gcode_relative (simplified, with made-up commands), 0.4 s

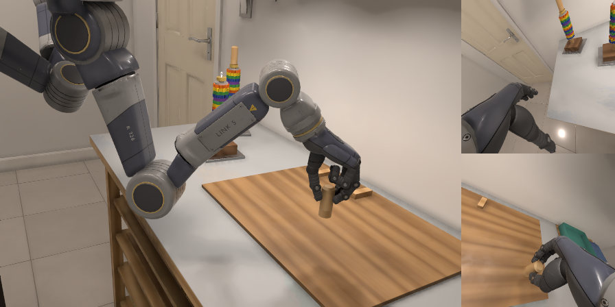R 214 -628 153, 0 -1 -100, 44 -90 1, 16, tips 15 27 124, 23 59 125, 6 57 125, -10 41 57, -22 41 52. L 489 163 240, 0 0 -100, -100 0 0, 96, tips 15 12 123, 21 -106 124, 4 -106 125, -13 -107 122, -28 -104 102. Base. Camera -505 -727 501, 86 36 -37, 40 -91 5

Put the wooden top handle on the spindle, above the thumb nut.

T1 G91 G1 X64.9 Y64.4 Z30.4 A0.3 B-0.3 C8.1 S1.1
T1 M100 (thumb) -1.2 -0.7 1.1
T1 M100 (ring) 0.1 1.2 -1.1
